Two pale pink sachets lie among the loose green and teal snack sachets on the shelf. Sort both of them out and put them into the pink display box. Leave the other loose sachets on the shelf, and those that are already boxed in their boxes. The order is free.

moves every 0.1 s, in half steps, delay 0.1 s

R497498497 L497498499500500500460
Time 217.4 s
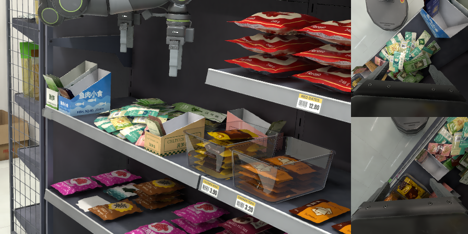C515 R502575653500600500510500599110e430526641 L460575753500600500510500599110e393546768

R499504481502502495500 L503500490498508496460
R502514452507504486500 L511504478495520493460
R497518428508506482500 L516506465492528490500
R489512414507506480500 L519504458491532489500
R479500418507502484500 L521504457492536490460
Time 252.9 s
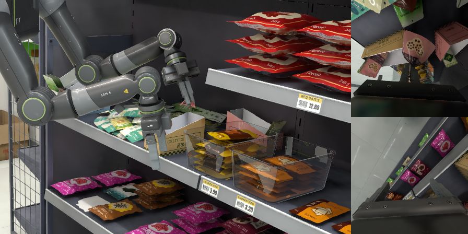C515 R494629624519598508513490599110e413595619 L519606696536583458592475529004e433590736

L610480511484468498500
L609480512484468498500
L605480513486468497500
L597478515486468497500
L584478511486470497500
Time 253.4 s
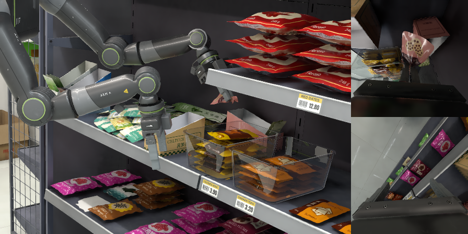C515 R494629624519598508513490599110e413595619 L550602699549576458579481558004e452573737

L571482510488474496500
L555486508492480497500
L540488508495484498500
L519490505
L503494501
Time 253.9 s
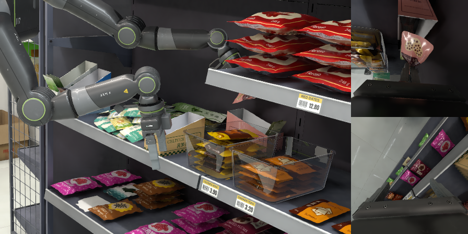C515 R494629624519598508513490599110e413595619 L569598701559572463564486576004e463555734

hold
hold
hold
hold
L492496501
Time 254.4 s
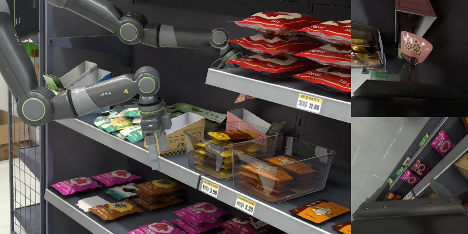C515 R494629624519598508513489599110e413595619 L570598701560571463563486576004e464553734

L489496500
L489496500
hold
hold
hold
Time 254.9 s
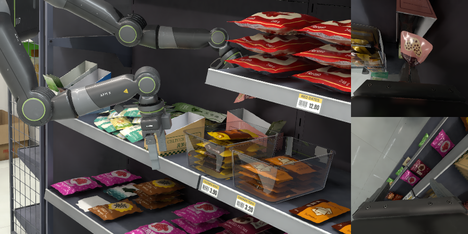C515 R494629624519598508513489599110e413595619 L569598701560571463563486576004e463555734

hold
R497504499 L494502500
R497516499e506516498 L494514500e504510498
R498532501e506534498 L494530500e504528498
R498544501e506542498 L496544502498498501500e505534496
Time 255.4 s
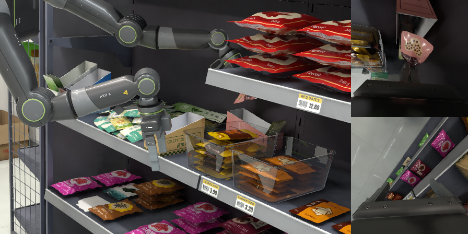C515 R494631624519598508513489599110e413596619 L569599701560571463563486576004e463556734

R498552501e504540498 L496550502e507530495
R498546501e504538498 L494544500e505530496
R498540501e504536498 L493538499e505530496
R498538501e506536498 L494536500e505528496
R497538499e506536498 L494536500e505528496
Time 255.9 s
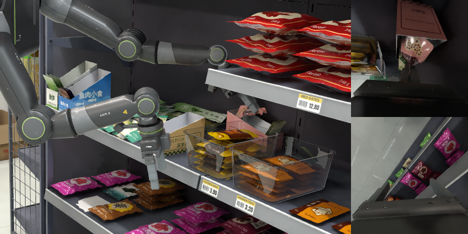C515 R494644624519598508513489599110e412608619 L569613701560571463563487577004e463568734

R498536501e506536498 L496534500e506528498
R498534501e506538498 L496532500e506530498
R498524501e507536497 L494522500e504532498
Re507518497 L494508502e504516498
hold
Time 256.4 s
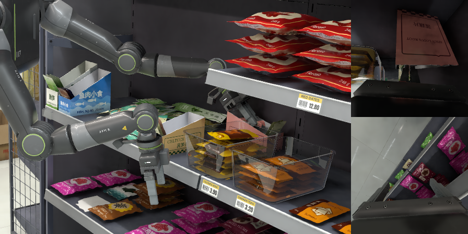C515 R494654624519598508513489599110e413619619 L569622701560571463563487577004e463579734

R498498501
hold
hold
hold
hold
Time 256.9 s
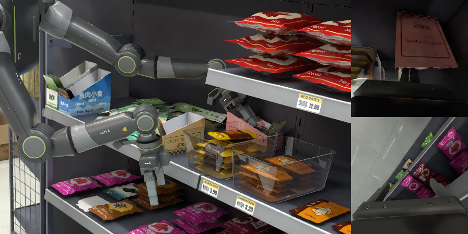C515 R494654624519598508513490599110e413620619 L569623702560571463563487577004e463580734

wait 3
L494498500500500500527
hold
hold
L496496500
hold
hold
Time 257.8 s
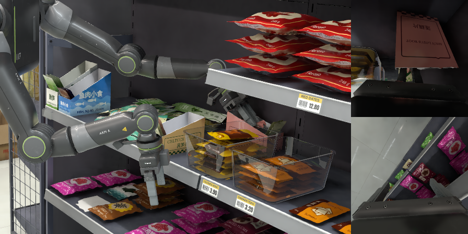C515 R494654624519598508513489599110e413620619 L569623701560571463563487577020e463580734

hold
hold
hold
hold
L494496500502500499500
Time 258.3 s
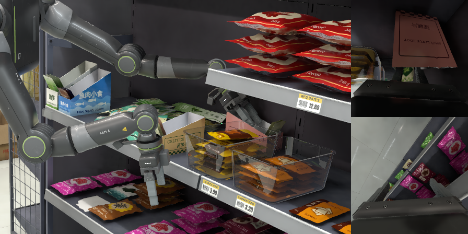C515 R494654624519598508513489599110e413620619 L569623701560571463563487577031e463580734

L493478499508502499500
L490456497514502498500
R497498499 L491430499521500498500
L490414502525498498500
L486400503523500499500
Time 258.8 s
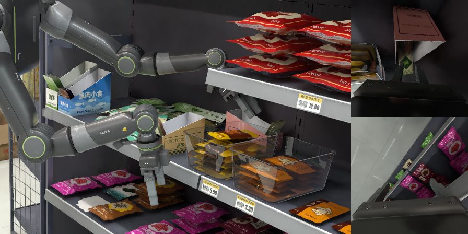C515 R494654624519598508513489599110e413620619 L568612701560575472563477574031e463580733

L481400506520500501500
L475404508
L471414508504500500500
L471426509
L474436506
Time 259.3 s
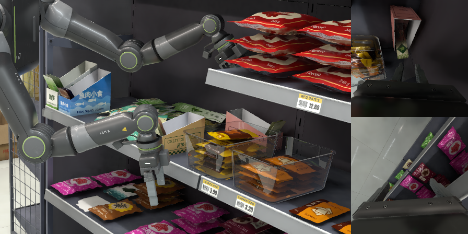C515 R494654624519598508513489599110e413620619 L562586703561577482563468571031e465576732

L484460502
hold
L498498501
hold
hold
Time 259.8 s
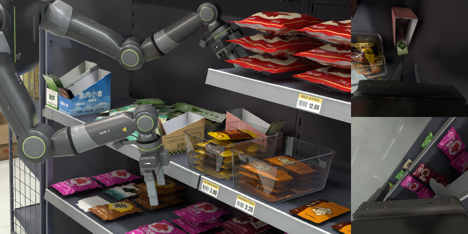C515 R494654624519598508513489599110e413620619 L560580703560577482563468571031e466574733

hold
L498498501
L501500502
hold
hold
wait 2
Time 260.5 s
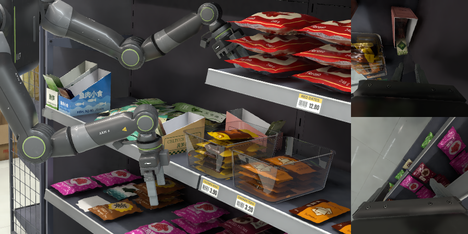C515 R494654624519598508513489599110e413620619 L560580704560578482563468571031e466573733

hold
hold
hold
hold
hold
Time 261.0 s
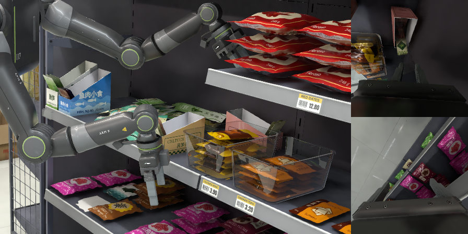C515 R494654624519598508513489599110e413620619 L560580704560577482563468571031e466573733

done
